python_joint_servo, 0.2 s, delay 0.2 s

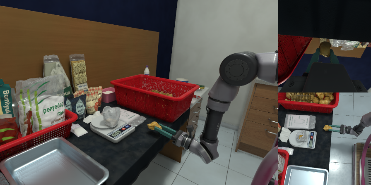R joints -79 91 -3 87 29 -117 -137, 332 626 51, 0 99 13, -100 0 0, 29. Camera -331 322 472, 79 52 -31, 56 -82 5
arm.servo_j([-1.384, 1.583, -0.049, 1.515, 0.509, -2.048, -2.396])
arm.gripper.move(0.029)

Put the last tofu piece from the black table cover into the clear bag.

arm.servo_j([-1.546, 1.293, -0.167, 1.697, 0.391, -1.558, -2.481])
